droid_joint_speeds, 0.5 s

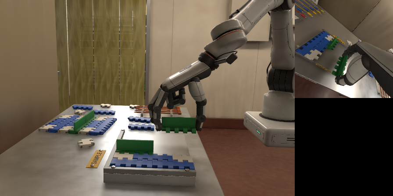R joints -49 20 98 -55 52 62, 543 426 86, -1 -1 -100, 100 -1 -1, 94, tips 21 10 177, 34 126 178, 9 126 178, -14 59 81, -31 59 73. Torso joints 452. Base. Camera 605 1213 315, 4 -98 -19, -100 -5 2

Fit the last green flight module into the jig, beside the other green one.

[-0.17, 0.29, -0.32, -0.05, 0.13, 0.08, 0.42, 0.000, 0.000, 0.000, 0.000, 0.000, 0.000, 0.000, 0.000, 0.000, -0.001, 0.006, -0.002, -0.001, 0.002, -0.001, 0.000, 0.000, 0.000, 0.000]
